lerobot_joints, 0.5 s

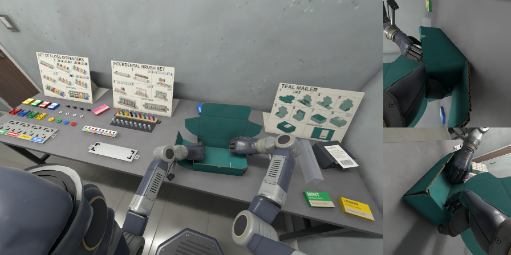R joints -29 33 43 79 23 -94 -117, 546 -81 60, 46 9 -88, -16 99 2, 48, tips 15 11 124, 21 77 126, 4 70 126, -12 69 122, -28 88 110. L joints 26 1 -26 97 39 -55 -109, 510 117 23, 71 10 -70, -13 99 1, 0, tips 13 -40 125, 21 -54 125, 4 -52 126, -13 -50 122, -27 -50 109. Torso joints 582. Base. Camera 107 23 661, 64 20 -74, 30 -96 0
{"right_j1.pos": -28.5, "right_j2.pos": 32.7, "right_j3.pos": 43.3, "right_j4.pos": 79.2, "right_j5.pos": 23.4, "right_j6.pos": -94.3, "right_j7.pos": -116.6, "right_grip.pos": 50, "right_thumb_x.pos": 14.9, "right_thumb_y.pos": 10.9, "right_thumb_z.pos": 124.4, "right_index_x.pos": 20.9, "right_index_y.pos": 76.8, "right_index_z.pos": 125.5, "right_middle_x.pos": 4.3, "right_middle_y.pos": 70.0, "right_middle_z.pos": 125.6, "right_ring_x.pos": -12.3, "right_ring_y.pos": 68.8, "right_ring_z.pos": 122.0, "right_little_x.pos": -27.5, "right_little_y.pos": 88.1, "right_little_z.pos": 109.6, "left_j1.pos": 26.2, "left_j2.pos": 0.6, "left_j3.pos": -26.2, "left_j4.pos": 96.7, "left_j5.pos": 39.4, "left_j6.pos": -55.3, "left_j7.pos": -109.1, "left_grip.pos": 0, "left_thumb_x.pos": 12.9, "left_thumb_y.pos": -39.9, "left_thumb_z.pos": 124.8, "left_index_x.pos": 20.6, "left_index_y.pos": -53.9, "left_index_z.pos": 125.2, "left_middle_x.pos": 4.2, "left_middle_y.pos": -52.0, "left_middle_z.pos": 125.8, "left_ring_x.pos": -12.6, "left_ring_y.pos": -50.0, "left_ring_z.pos": 122.4, "left_little_x.pos": -27.4, "left_little_y.pos": -49.7, "left_little_z.pos": 109.0, "t1.pos": 581.6, "forward.pos": 0.0, "left.pos": 0.0, "turn_left.pos": 0.0}

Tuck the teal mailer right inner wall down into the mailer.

{"right_j1.pos": -29.3, "right_j2.pos": 28.6, "right_j3.pos": 44.2, "right_j4.pos": 79.9, "right_j5.pos": 26.7, "right_j6.pos": -88.3, "right_j7.pos": -122.1, "right_grip.pos": 34, "right_thumb_x.pos": 15.6, "right_thumb_y.pos": 22.0, "right_thumb_z.pos": 123.8, "right_index_x.pos": 20.9, "right_index_y.pos": 70.2, "right_index_z.pos": 124.9, "right_middle_x.pos": 4.3, "right_middle_y.pos": 66.2, "right_middle_z.pos": 125.0, "right_ring_x.pos": -12.3, "right_ring_y.pos": 66.1, "right_ring_z.pos": 122.0, "right_little_x.pos": -27.8, "right_little_y.pos": 90.2, "right_little_z.pos": 109.0, "left_j1.pos": 26.6, "left_j2.pos": -0.2, "left_j3.pos": -25.8, "left_j4.pos": 95.6, "left_j5.pos": 41.4, "left_j6.pos": -53.8, "left_j7.pos": -112.7, "left_grip.pos": 0, "left_thumb_x.pos": 15.9, "left_thumb_y.pos": -59.1, "left_thumb_z.pos": 117.7, "left_index_x.pos": 20.5, "left_index_y.pos": -46.0, "left_index_z.pos": 122.2, "left_middle_x.pos": 4.1, "left_middle_y.pos": -46.8, "left_middle_z.pos": 123.4, "left_ring_x.pos": -12.1, "left_ring_y.pos": -46.8, "left_ring_z.pos": 121.1, "left_little_x.pos": -26.7, "left_little_y.pos": -48.7, "left_little_z.pos": 108.5, "t1.pos": 581.1, "forward.pos": 0.0, "left.pos": 0.0, "turn_left.pos": 0.0}
